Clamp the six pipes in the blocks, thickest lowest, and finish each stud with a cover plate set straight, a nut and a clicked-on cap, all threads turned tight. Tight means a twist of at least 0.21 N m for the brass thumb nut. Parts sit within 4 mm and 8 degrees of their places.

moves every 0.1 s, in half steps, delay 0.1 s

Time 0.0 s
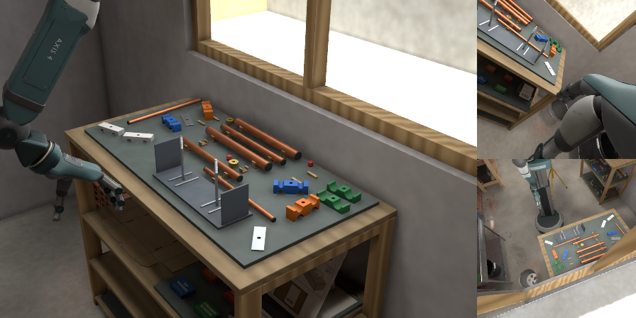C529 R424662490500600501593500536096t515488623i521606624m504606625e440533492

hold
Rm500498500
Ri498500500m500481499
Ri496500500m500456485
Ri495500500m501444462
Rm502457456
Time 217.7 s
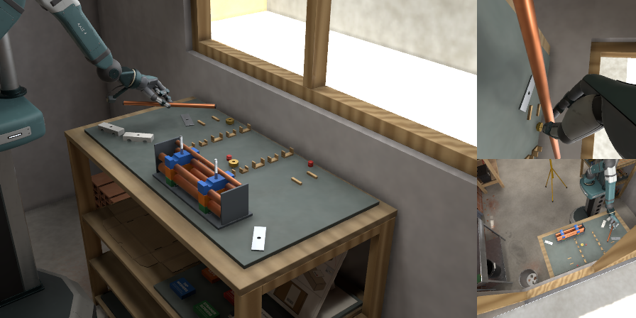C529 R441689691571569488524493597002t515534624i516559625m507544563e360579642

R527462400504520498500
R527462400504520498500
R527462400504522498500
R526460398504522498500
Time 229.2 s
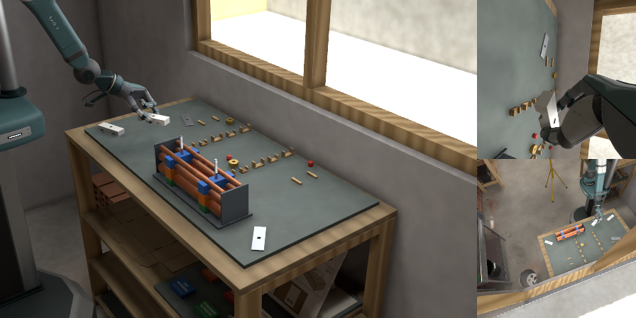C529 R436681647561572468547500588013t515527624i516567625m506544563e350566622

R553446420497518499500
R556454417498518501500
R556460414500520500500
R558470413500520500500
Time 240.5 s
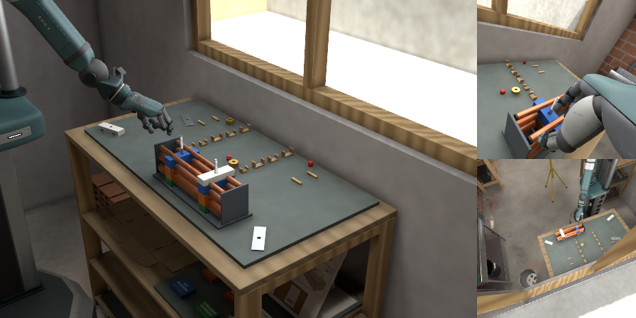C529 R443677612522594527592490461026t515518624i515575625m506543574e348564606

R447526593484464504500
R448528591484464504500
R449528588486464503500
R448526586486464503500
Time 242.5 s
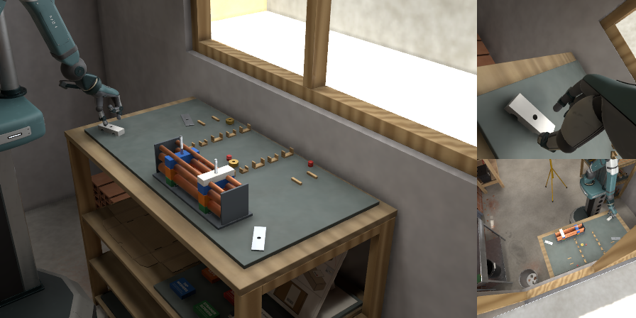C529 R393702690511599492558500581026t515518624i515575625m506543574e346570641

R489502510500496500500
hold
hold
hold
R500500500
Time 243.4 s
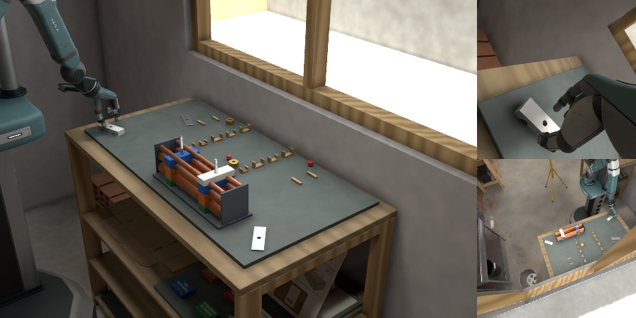C529 R391707692512599492556500583026t515518624i515575625m506543574e347572645

R500526500
R499512498
hold
hold
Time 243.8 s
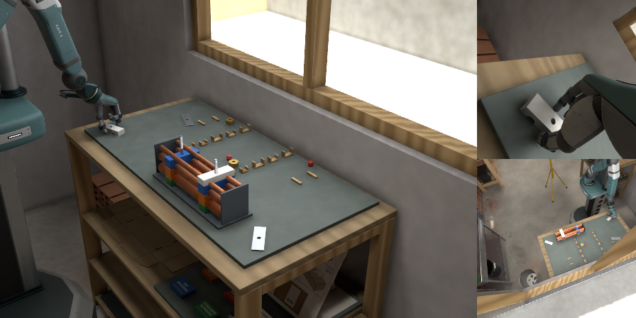C529 R391711692512599492556500583026t515518624i515575625m506543574e350576648

Rt500505500i500495500
hold
Rt500505500
Rt500504500i500495500
Rt500504500
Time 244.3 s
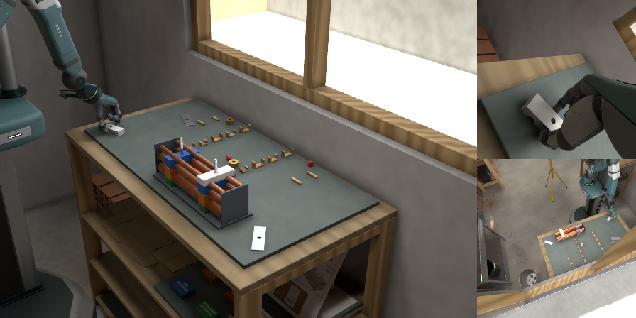C529 R391711692512599492556500583020t515522624i515571625m506543574e350576648

Rt500504500i500495500
Rt500504500i500495500
Rt500500499i500499500
Rt500504499i501496499m500500499
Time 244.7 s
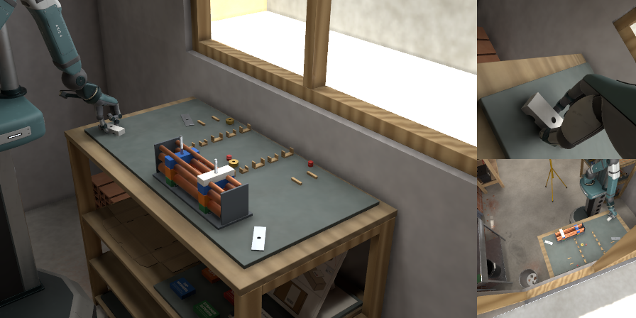C529 R391711692512599492556500583015t515525625i515567626m506543574e350576648

Rt500508498i501492498m500500497
Rt501511498i502490497
Rm500500497
R500494500t501511498i501490498m500500497
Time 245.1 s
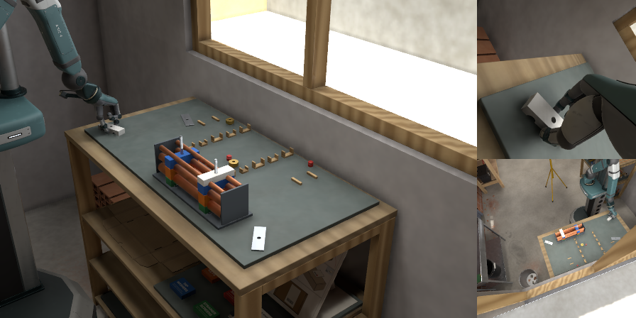C529 R391711692512599492556500583014t515526624i516566625m506543572e350576648

R500480500m500500497
R509464486500504500500m500500497
R527454465500512500500t501510498i501490497m500500497
R545450445500518500500
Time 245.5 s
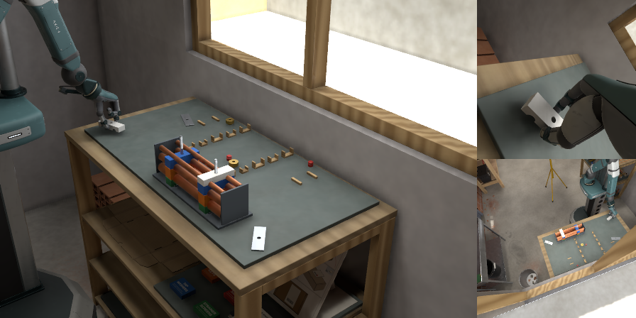C529 R393706691512599492557500582013t515526624i515567626m507544568e348573646

R558454429500522500500m500500497
R565458418500526500500
R568460415500526500500
R568460415499526498500m500501498
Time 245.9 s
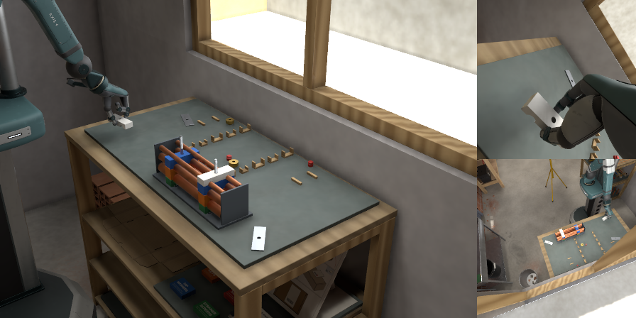C529 R404697676510599491570500571014t515526624i515566625m507544565e347568634

R570460414499526498500
R570460414498524501500
R570460414498524501500
R570460414499524498500
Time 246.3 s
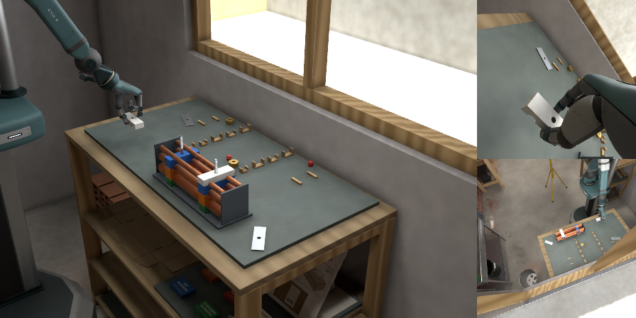C529 R418688659508599489582500557014t515526624i515566625m507545563e346564625

R569460412499524498500
R569460412500524500500
R569460412500522500500
R567460413499520498500
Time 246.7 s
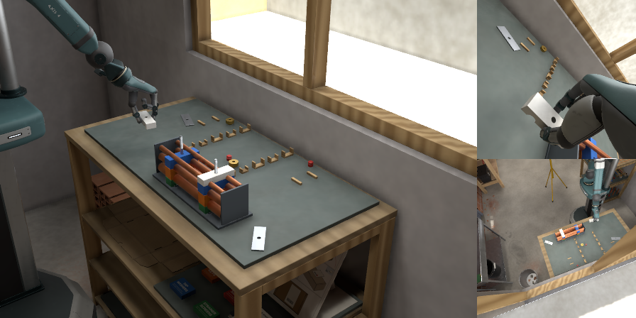C529 R432680642506599488591500542014t515526624i515566625m507545563e346563618

R567460413499520498500
R567460413500520500500
R567462413500520500500
R566466411499518498500
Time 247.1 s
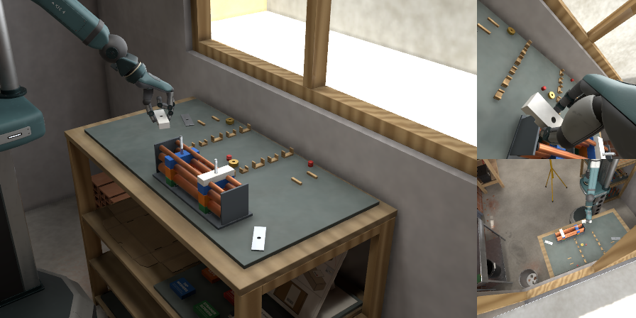C529 R446671624504599487596500528014t515526624i515566625m507545563e348564613

R566470411499516498500
R568474410499516498500
R570478409500516500500
R570484409500516500500
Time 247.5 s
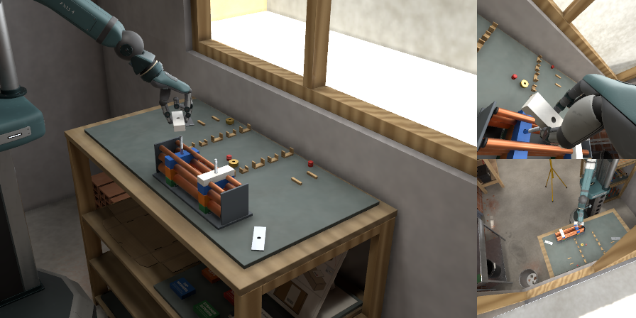C529 R460666606502599486599500516014t515526624i515566625m507545563e354567607

R568488410500514500500
R568492410499514498500
R570498409499514498500
R562502420499512498500
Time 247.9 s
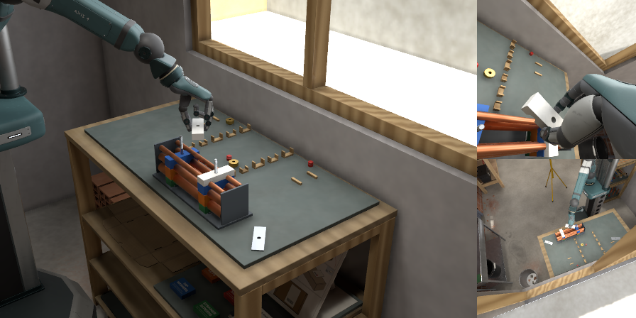C529 R475663588500599486600500505014t515526624i515566625m507545563e364574601

R548502436499508498500
R528500458499506498500
R512498480
hold
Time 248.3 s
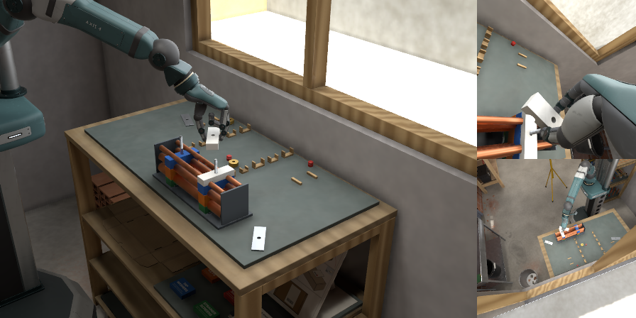C529 R484664576500599486600500499014t515526624i515566625m507545563e372582596

hold
hold
B496500500
B485500499
B470500497
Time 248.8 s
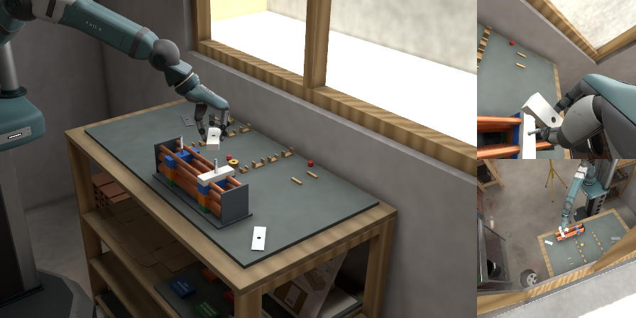C529 R484664576500599486600500499014t515526624i515566625m507545563e372583596

B456500495
B447500494
B443500494
B444500494
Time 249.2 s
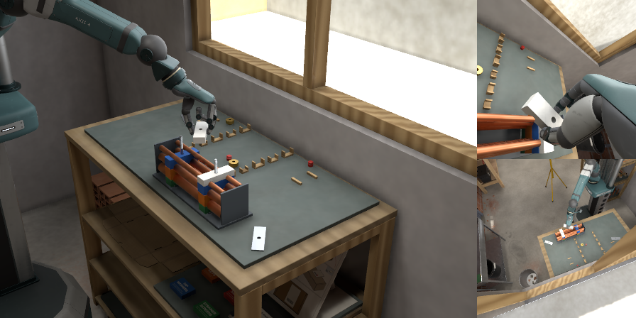C529 R473664588500599486600500498014t515526624i515566625m507545563e362583609

B451500495
B462500496
B477500497
hold
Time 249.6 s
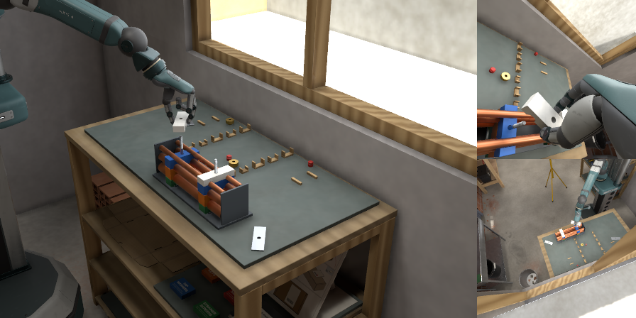C529 R460663602500599486600499497014t515526624i515566625m507545563e350583625

hold
hold
hold
hold
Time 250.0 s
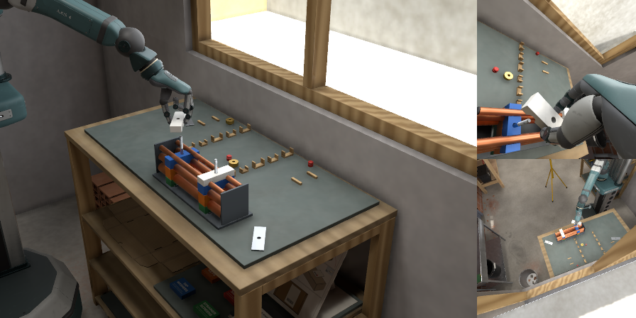C529 R459664602500599486600500496014t515526624i515566625m507545563e348583626

hold
hold
hold
R501514506
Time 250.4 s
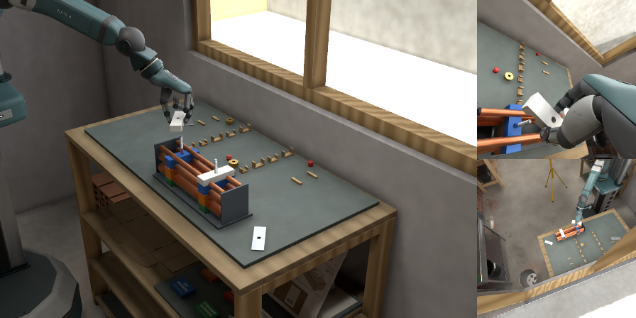C529 R459664603500599486600500496014t515526624i515566625m507545563e348583626

R503528510500498500500
R504532512
R504528512500498500500
R502516508
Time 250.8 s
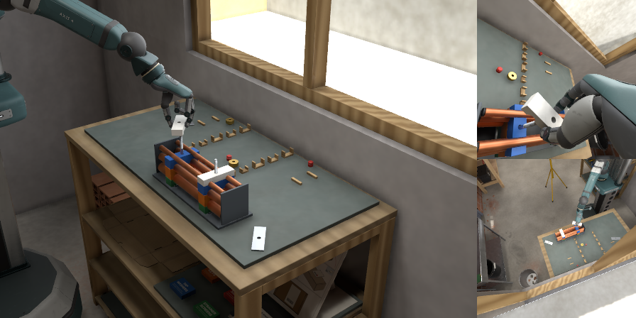C529 R459668605500599486600500497014t515526624i515566625m507545563e350584626

hold
hold
hold
hold
R501510497499500503500
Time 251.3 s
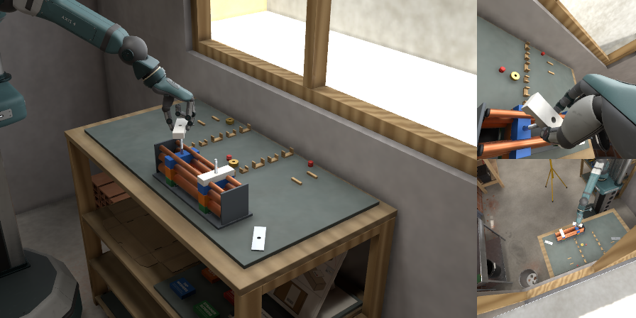C529 R460670606500599486600500498014t515526624i515566625m507545563e350585627

R500522496500500504500
R501530497
R500532500
R500530500502504499500
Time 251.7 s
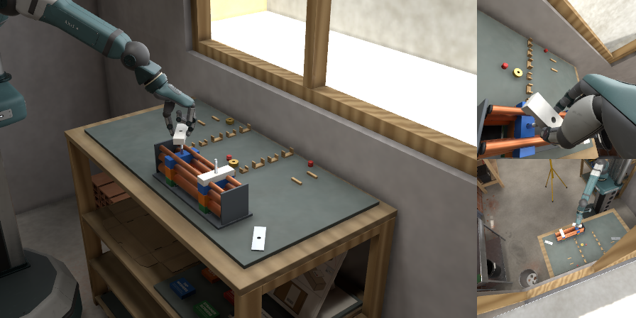C529 R460675605498599486600502498014t515526624i515566625m507545563e352587626

R499528498506510499500
R498516496512518498500
R500504496518526495500
R500498496520530496500
